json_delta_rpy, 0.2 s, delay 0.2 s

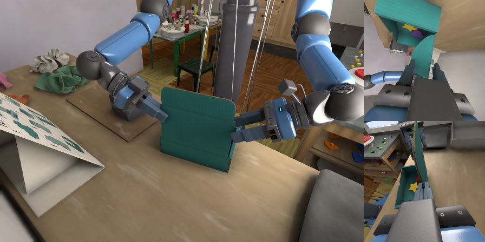R 651 -100 938, 0 87 -50, 100 -1 -2, 4. L 644 96 939, 10 -86 -50, 99 12 -1, 48. Base. Camera 1056 85 1286, -73 -24 -64, -32 95 1

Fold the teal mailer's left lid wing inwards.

{"right": {"grip": 0.00}, "left": {"position": {"x": 0.0, "y": -1.7, "z": 0.5}, "rotation": {"roll": -0.1, "pitch": 0.1, "yaw": -0.9}}}
